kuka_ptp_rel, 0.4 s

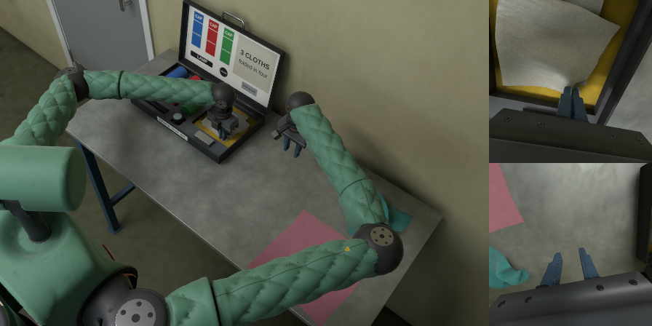R joints 91 34 -94 94 91 -86 -119, 833 -102 140, 0 1 -100, 2 100 1, 32. L joints 73 41 -81 98 76 -89 56, 804 178 23, 1 0 -100, 0 -100 0, 3. Torso joints 667. Base. Camera -34 -569 1317, 49 37 -79, 64 -77 3

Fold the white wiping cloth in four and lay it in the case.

R: PTP_REL {A1 0.02, A2 0.03, A3 0.01, A4 0.08, A5 -0.01, A6 0.00, A7 0.05}
L: PTP_REL {A1 0.38, A2 0.44, A3 0.34, A4 0.34, A5 0.42, A6 -0.50, A7 -0.18}
L: GRIP(5.5)
